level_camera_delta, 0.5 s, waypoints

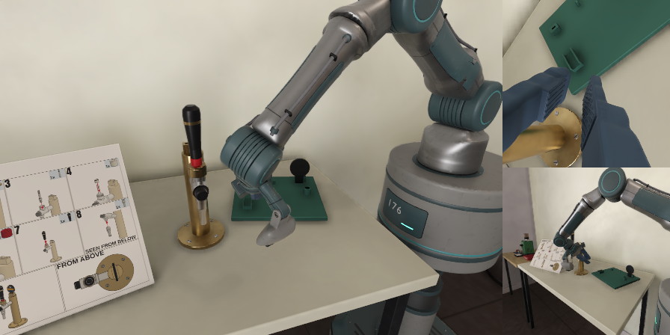R 5 360 615, 3 69 73, 54 60 -59, 18. Base. Camera 497, -1 43 90, 100 2 0

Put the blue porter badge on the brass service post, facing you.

R545495584481593556500 B500500500
